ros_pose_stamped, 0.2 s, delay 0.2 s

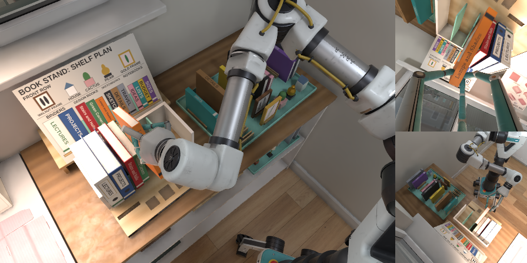R 636 -99 359, 68 -39 -62, 51 86 1, 15, tips 0 -25 198, 6 6 196, -4 7 196. Base. Camera 350 214 1007, 18 -49 -85, -94 -34 0
pose: {position: {x: 0.6362, y: -0.0989, z: 0.3589}, orientation: {x: 0.240, y: 0.868, z: -0.109, w: 0.420}}
gripper: {position: 0.0147}
thumb: {thumb_x: 0.0000, thumb_y: -0.0248, thumb_z: 0.1985}
index: {index_x: 0.0058, index_y: 0.0064, index_z: 0.1958}
middle: {middle_x: -0.0043, middle_y: 0.0066, middle_z: 0.1959}
base: {forward: 0.0000, left: 0.0000, turn_left: 0.000}

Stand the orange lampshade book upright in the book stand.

pose: {position: {x: 0.6357, y: -0.0989, z: 0.3512}, orientation: {x: 0.239, y: 0.868, z: -0.109, w: 0.422}}
gripper: {position: 0.0280}
thumb: {thumb_x: 0.0000, thumb_y: 0.0180, thumb_z: 0.1806}
index: {index_x: -0.0040, index_y: -0.0222, index_z: 0.1847}
middle: {middle_x: -0.0004, middle_y: -0.0206, middle_z: 0.1877}
base: {forward: 0.0001, left: -0.0001, turn_left: 0.000}
